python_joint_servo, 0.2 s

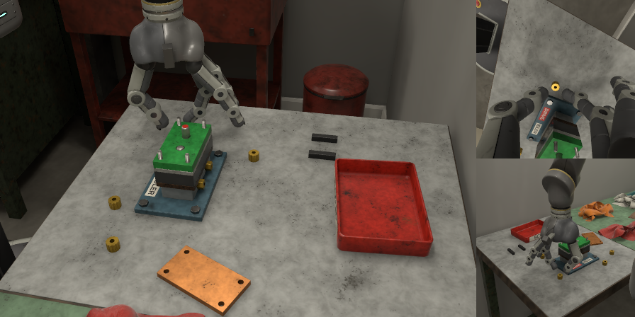R joints -8 29 11 130 -21 26 -3, 441 127 52, 0 0 -100, 89 46 0, 23, tips 0 -25 176, 30 102 173, 0 22 178, -30 102 173. Torso joints 771. Base. Camera 780 -533 512, -26 75 -60, 95 31 -3
arm.servo_j([-0.148, 0.500, 0.191, 2.266, -0.363, 0.453, -0.045])
arm.gripper.move(0.023)
arm.move_thumb(0.000, -0.025, 0.176)
arm.move_index(0.030, 0.102, 0.173)
arm.move_middle(0.000, 0.022, 0.178)
arm.move_ring(-0.030, 0.102, 0.173)
torso.move(0.771)
base.move(0.000, 0.000, 0.000)

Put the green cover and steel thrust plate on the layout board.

arm.servo_j([-0.136, 0.484, 0.201, 2.264, -0.360, 0.479, -0.064])
arm.gripper.move(0.024)
arm.move_thumb(0.000, -0.026, 0.176)
arm.move_index(0.030, 0.117, 0.163)
arm.move_middle(0.000, 0.023, 0.178)
arm.move_ring(-0.030, 0.120, 0.161)
